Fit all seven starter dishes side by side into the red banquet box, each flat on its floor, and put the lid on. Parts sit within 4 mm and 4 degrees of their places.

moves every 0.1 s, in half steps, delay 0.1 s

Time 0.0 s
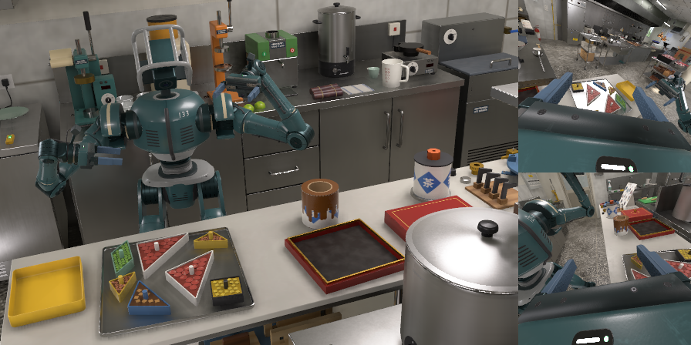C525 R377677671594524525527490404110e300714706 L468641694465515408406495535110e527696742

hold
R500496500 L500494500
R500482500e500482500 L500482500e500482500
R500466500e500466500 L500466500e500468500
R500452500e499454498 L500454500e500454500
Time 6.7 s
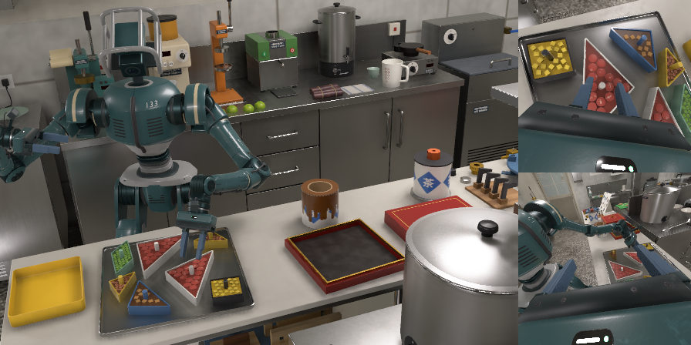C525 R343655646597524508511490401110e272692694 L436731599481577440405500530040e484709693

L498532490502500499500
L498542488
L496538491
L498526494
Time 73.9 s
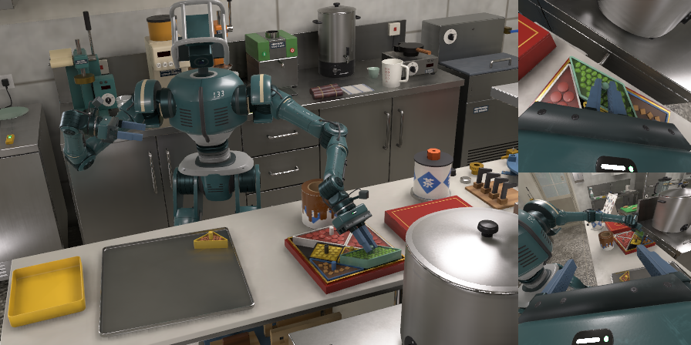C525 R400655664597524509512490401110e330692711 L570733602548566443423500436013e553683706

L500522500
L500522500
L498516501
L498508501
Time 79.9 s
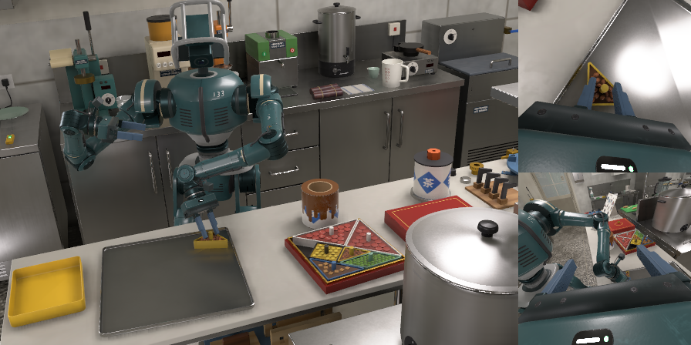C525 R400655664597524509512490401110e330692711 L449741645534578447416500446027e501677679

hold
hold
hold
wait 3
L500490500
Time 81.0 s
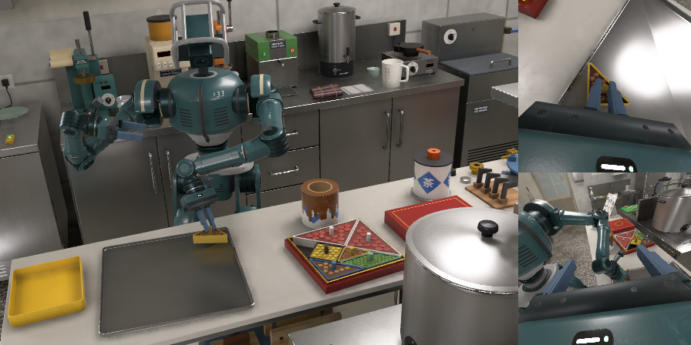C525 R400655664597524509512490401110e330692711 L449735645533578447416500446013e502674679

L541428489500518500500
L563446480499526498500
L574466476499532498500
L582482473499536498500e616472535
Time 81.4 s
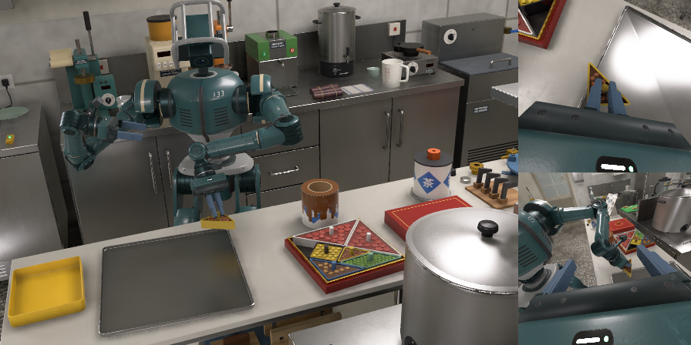C525 R400655664597524509512490401110e330692711 L461721641524578442407500462013e520664681

L584492475500538500500e619476549
L585498476500538500500
L585500476499538498500
L586500474499538498500
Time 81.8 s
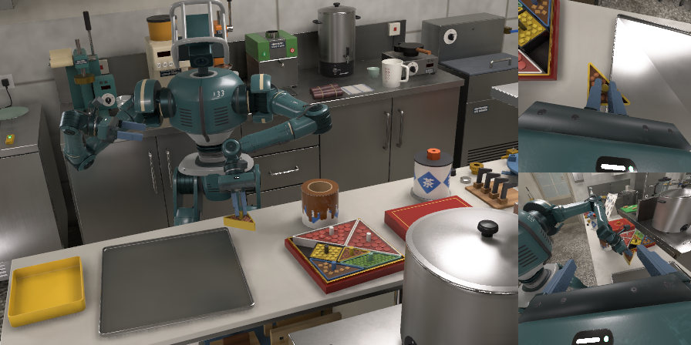C525 R400655664597524509512490401110e330692712 L476720637508578438401500486013e539661690

L587500476501540497500
L587500476501540497500
L585500476500538500500e560492576
L583502477500538500500e549494567
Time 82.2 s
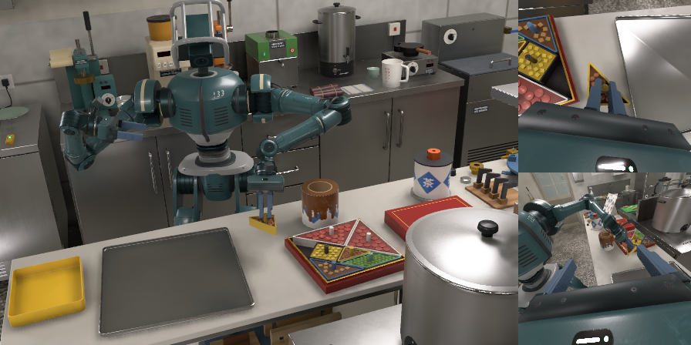C525 R400655664597524509512490401110e330692711 L495720632490578438401500515013e557660706

L582504480501538497500e536498557
L580512480501538497500e525498544
L574520481500536500500
L561528481500530500500
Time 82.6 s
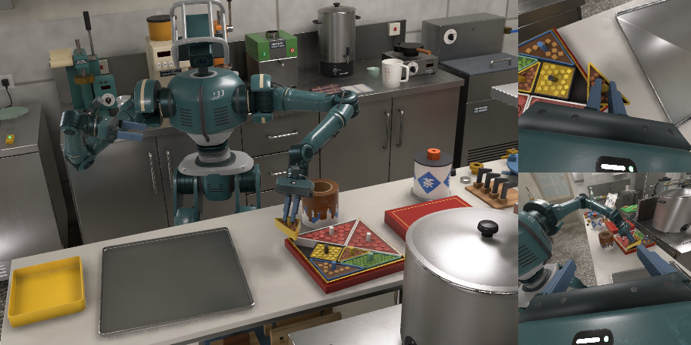C525 R400655664597524509512490401110e330692711 L512722628474578443409500541013e566660718

L547538489499524498500
L526536495499514498500
L510526498500506500500
L502514499
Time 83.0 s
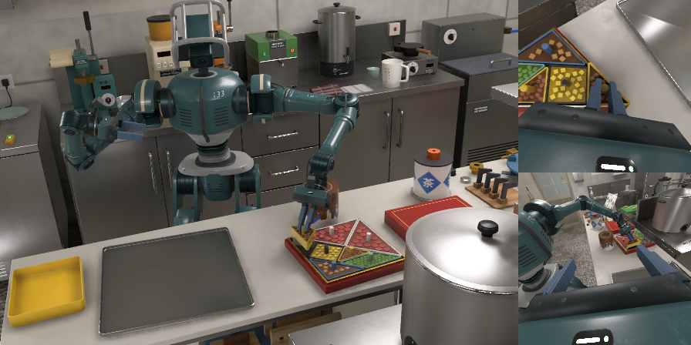C525 R400655664597524509512490401110e330692711 L521729625467578447415500553013e567662720

L500506500
hold
hold
L498502501
L498508501
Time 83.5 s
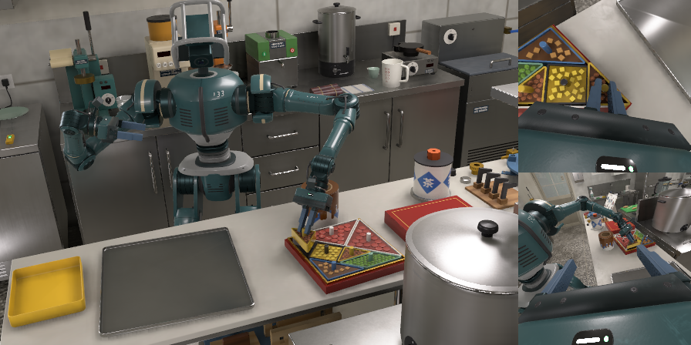C525 R400655664597524509512490401110e330692711 L521730625466578447416500554013e566663720

L498516501
L500522500
L501526502
L500524500
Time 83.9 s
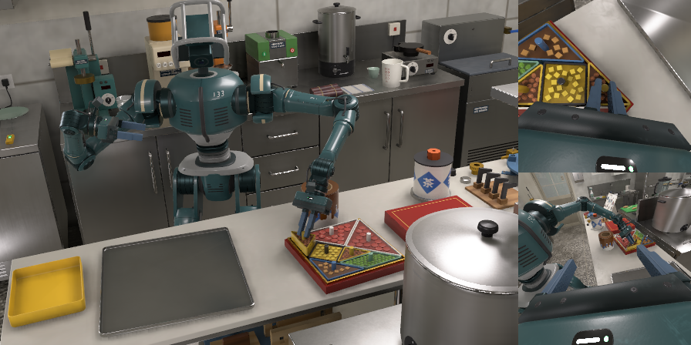C525 R400655664597524509512490401110e330692711 L521734626466578447416500554013e566664719

L500522500
L500522500
L500516500
L500510500
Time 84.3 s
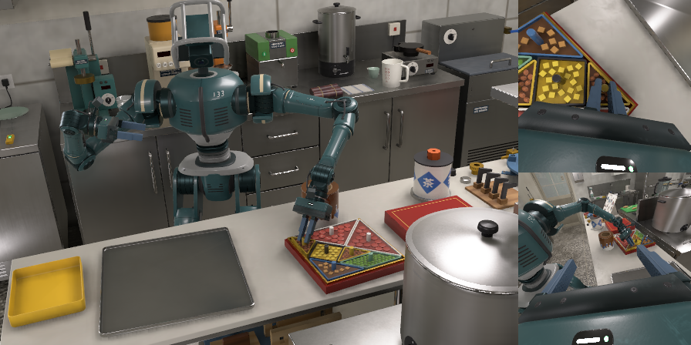C525 R400655664597524509512490401110e330692711 L521739625466578447416500554013e565666718

L500506500
hold
hold
L500504500499502498511
hold
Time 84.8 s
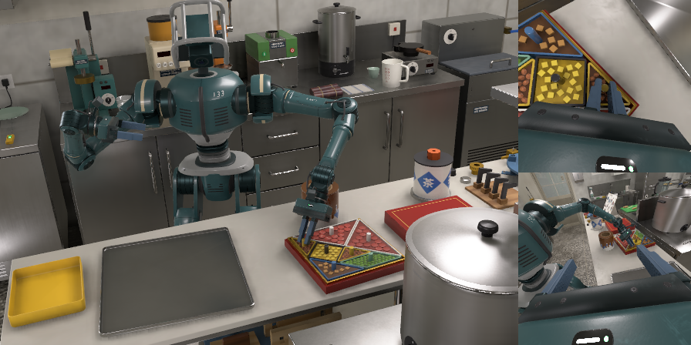C525 R400655664597524509512490401110e330692711 L521739625466578447416500554013e565666717

L500502500500500500500
hold
L500496500500500500540
L502490499500500500540
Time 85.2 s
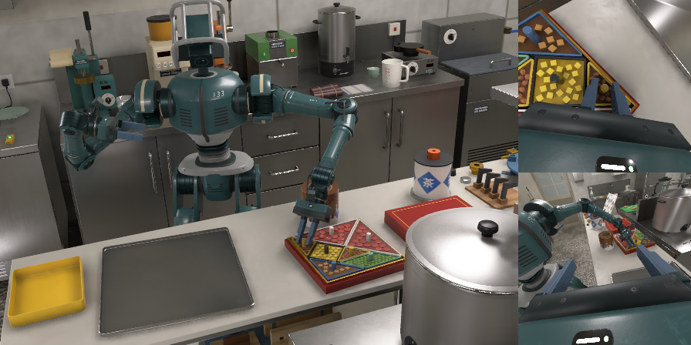C525 R400655664597524509512490401110e330692711 L521740626466578447416500554028e565666717

L503478503500500500533
L505458507
L512440510500498500500
L541434512500488500500
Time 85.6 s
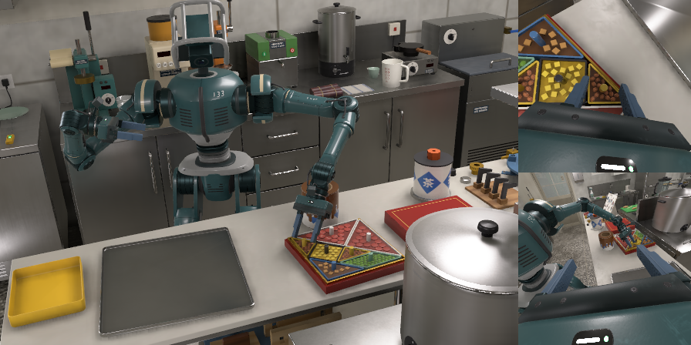C525 R400655664597524509512490401110e330692711 L521735626466578447416500554060e566665719

L571442518498478501500
L593462520498470501500
L606482520498466501500
L611492518498464501500
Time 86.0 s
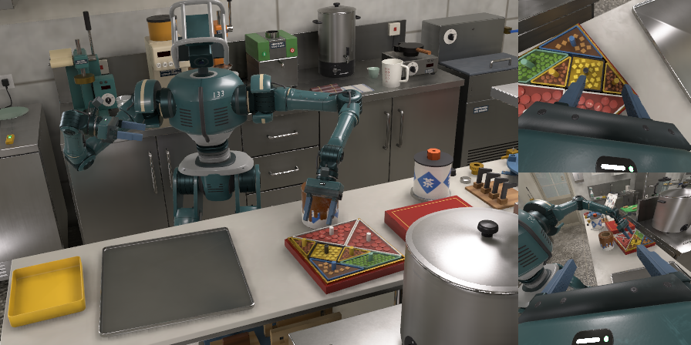C525 R400655664597524509512490401110e330692711 L537723630476577441408501539066e572662733

L614496519498462501500
L614496519498462501500
L614498519496462501500
L615498521498462501500
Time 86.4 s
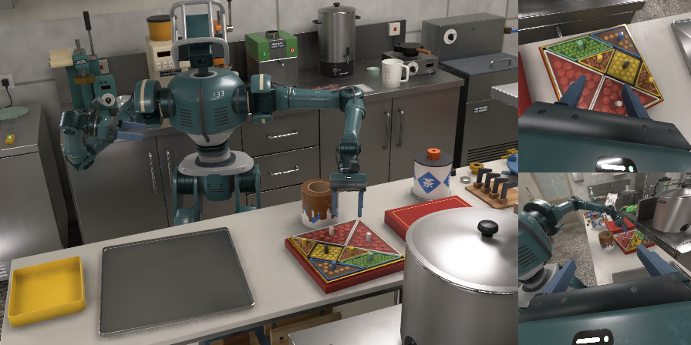C525 R400655664597524509512490401110e330692711 L561722635492576435401500512066e574663743

L613498522498462501500
L612496520497462499500
L615498521497462499500
L615496521497462499500
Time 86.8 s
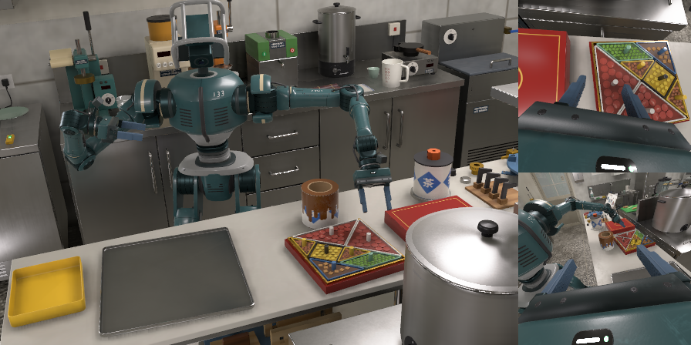C525 R400655664597524509512490401110e330692711 L583721639508575434401500487066e575663747

L613496522497462499500
L613496522497462499500
L613498522497462499500
L610500520497462499500
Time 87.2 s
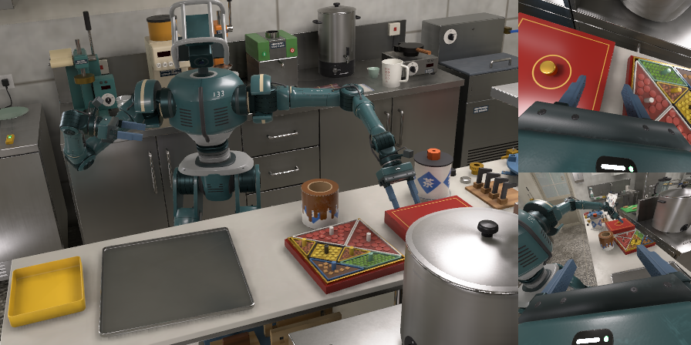C525 R400655664597524509512490401110e330692711 L607721644527574438408500460066e575663748

L603504519497464499500
L590512517497468499500
Re500500500 L571518512497476499500e494496466
L544522509499486498500
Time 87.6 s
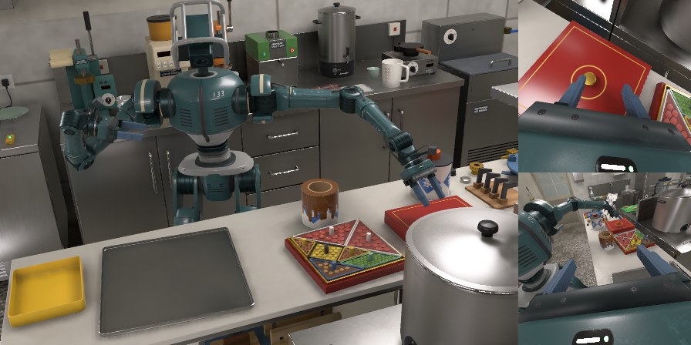C525 R400655664597524509512490401110e330692711 L629721648542572446421500438066e574664743

L522514502499492498500
L507514502
L502506499
hold
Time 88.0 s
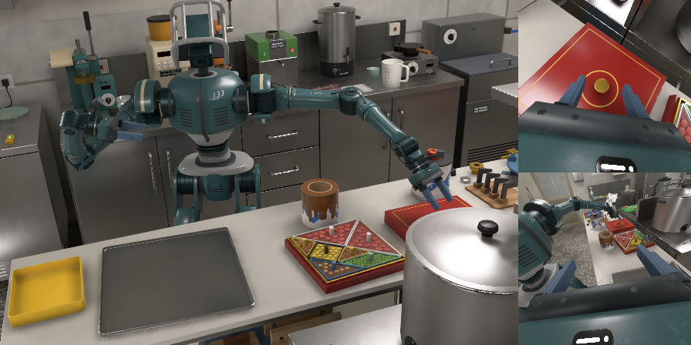C525 R400655664597524509512490401110e330692711 L635725649547572449426500433066e573663739

hold
L499506498
L501514497
L504526494
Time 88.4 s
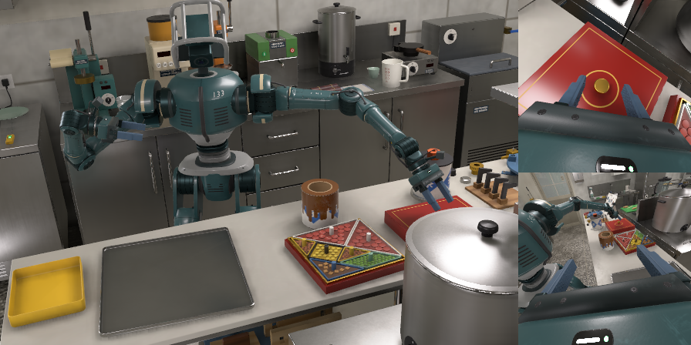C525 R400655664597524509512490401110e330692711 L636726649547572449426500433066e573664738

L506534493
L508538493
L508538493
L506530493
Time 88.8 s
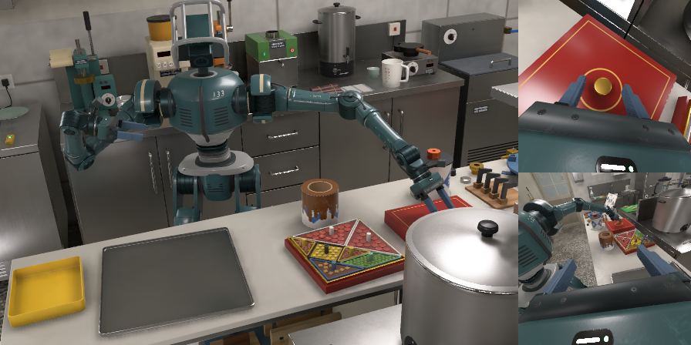C525 R400655664597524509512490401110e330692711 L637733648547572449426500432066e572665734

L503518497
L501506497
hold
L500500500
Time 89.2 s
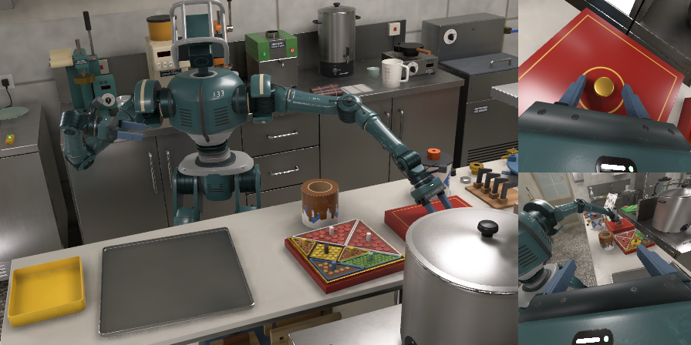C525 R400655664597524509512490401110e330692711 L638737647547572449426500432066e571667730

L500502500501500502460
L500500500501500502460
L500500500500500500460
L500500500500500500460
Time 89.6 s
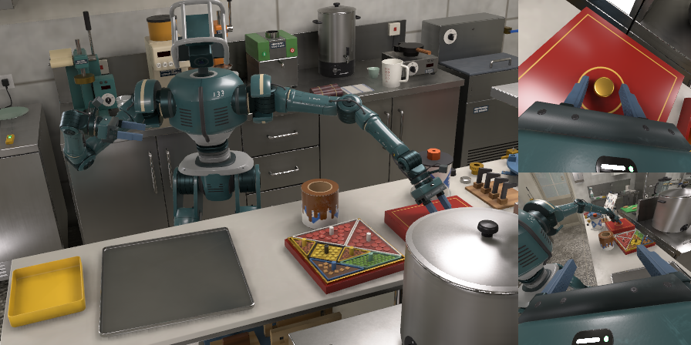C525 R400655664597524509512490401110e330692711 L638737647547572449426500432051e570667730

L500500500500500500460
L500500500500500500462
hold
hold
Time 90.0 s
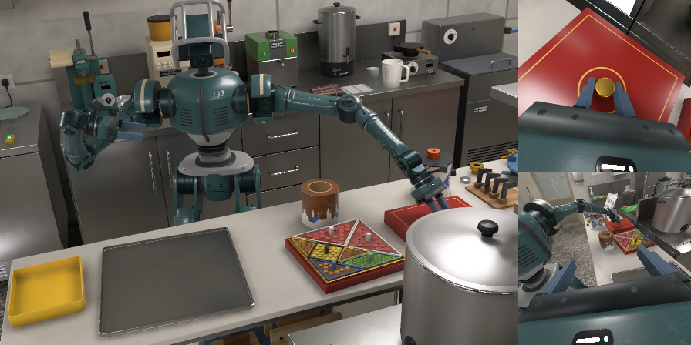C525 R400655664597524509512490401110e330692711 L638737647547572449426500432033e570667730

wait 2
L498490501
L500476500
L502450499
L498430501
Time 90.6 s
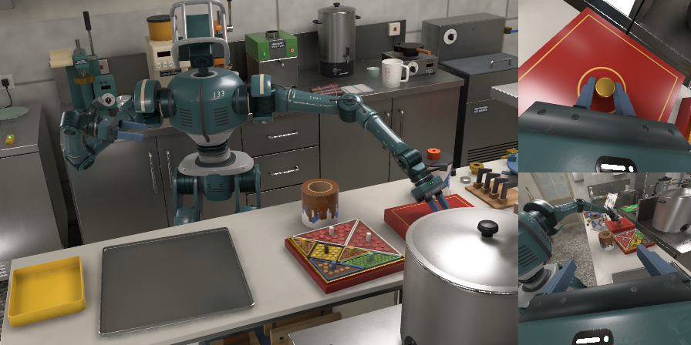C525 R401655664597524509512491401110e330692711 L638732647546573450426500432033e571666732

L486416497
L469416492
L442432483497498499500
L420452475
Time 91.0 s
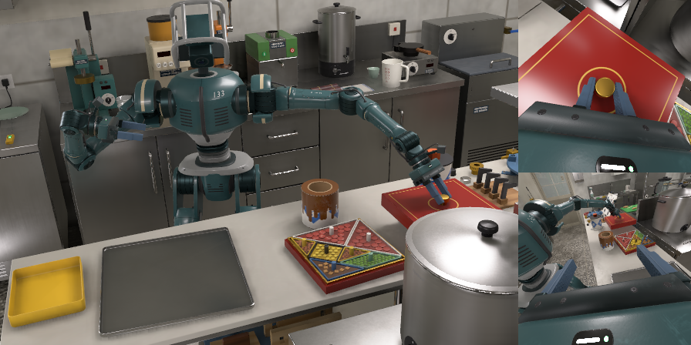C525 R401655664597524509512490401110e330692711 L631717646547573450427500432033e573662739

L405472469499498498500
L398486468500498500500
L393494466498498501500
L393498466498498501500
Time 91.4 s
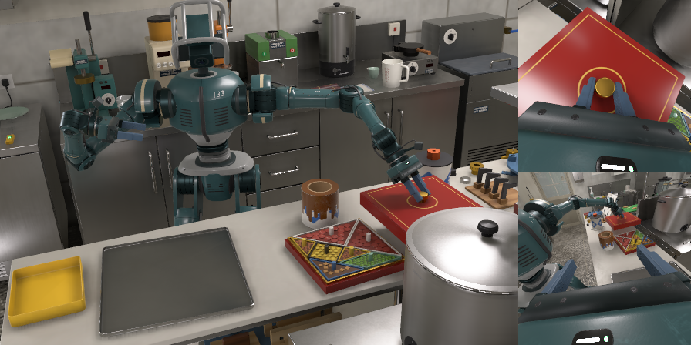C525 R401655664597524509512491401110e330692711 L613713639548572451428500430033e573662739

Re500500500 L394500467e492490469
L392498468500500500500e490490461
L394496467498498501500e486490456
L392500468e482488451
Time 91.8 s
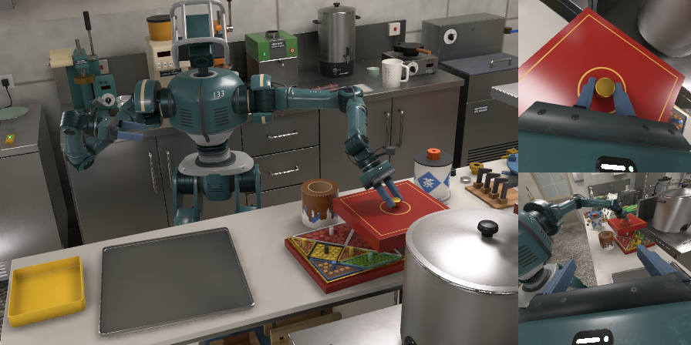C525 R401655664597524509512491401110e330692711 L588714631549572452430500428033e571660730

L394498467500498500500
L394500469500498500500
L401508471
L409518474
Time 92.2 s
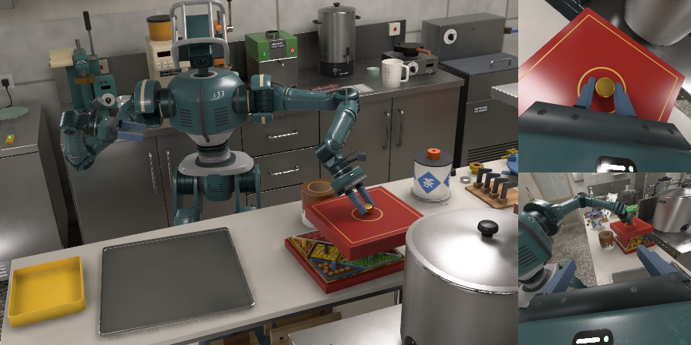C525 R400655664597524509512491401110e330692711 L566715624550572453431500427033e565658718

L428530478498500501500
L445538484
L471534492500500500500
L488522496
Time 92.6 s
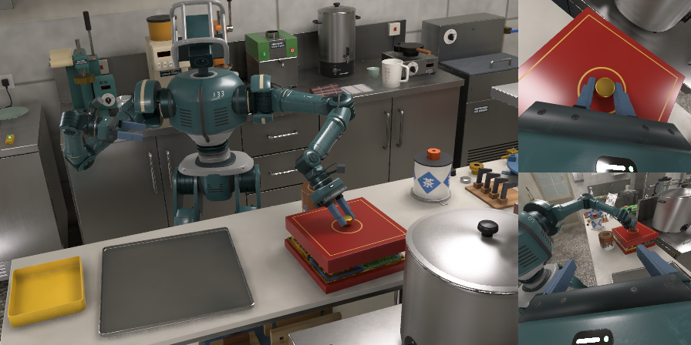C525 R400655664597524509512491401110e330692711 L554722621550572452432499427033e561660711

L497510499
hold
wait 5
L499496503
hold
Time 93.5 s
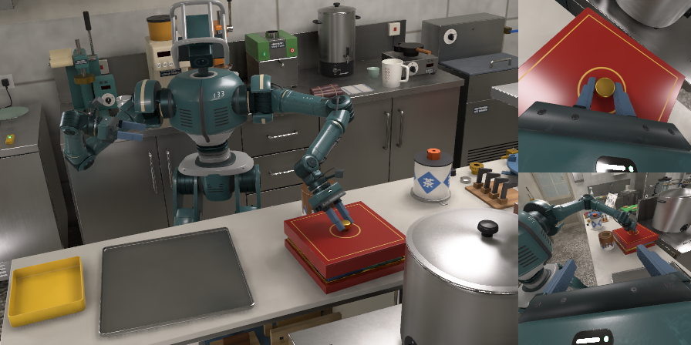C525 R400655664597524509512491401110e330692711 L554724620550573452432499427033e560661709

hold
hold
L500498500
L503500501501498502500
L504504500503498503500
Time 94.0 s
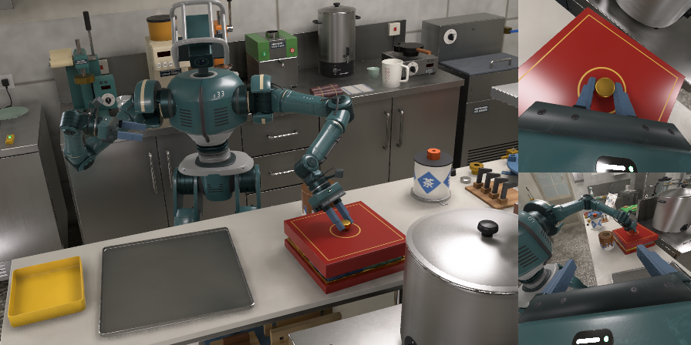C525 R400655664597524509512490401110e330692711 L554724620550573453432499427033e560661709

L504508500503500503500
L503512501
L501514502
L498512501
